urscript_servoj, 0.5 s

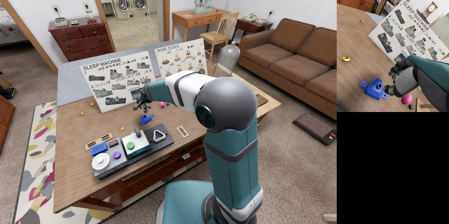R joints -40 22 105 16 0, 493 385 98, 0 0 -100, 76 65 0, 29, tips 15 25 124, 24 68 125, 6 69 125. Torso joints 485. Base. Head 7 50. Camera 17 182 653, 64 8 -76, 12 -99 0
servoj([-0.7000, 0.3790, 1.8383, 0.2789, -0.0019])
rq_move(179)
set_thumb([0.015, 0.025, 0.124])
set_index([0.024, 0.068, 0.125])
set_middle([0.006, 0.069, 0.125])
set_torso([0.485])
set_base([0.000, 0.000, 0.0000])
set_head([0.1176, 0.8653])

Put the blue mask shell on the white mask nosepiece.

servoj([-0.7022, 0.4245, 1.8693, 0.2024, -0.0001])
set_index([0.024, 0.069, 0.126])
set_base([0.000, 0.000, -0.0002])
set_head([0.1201, 0.8648])
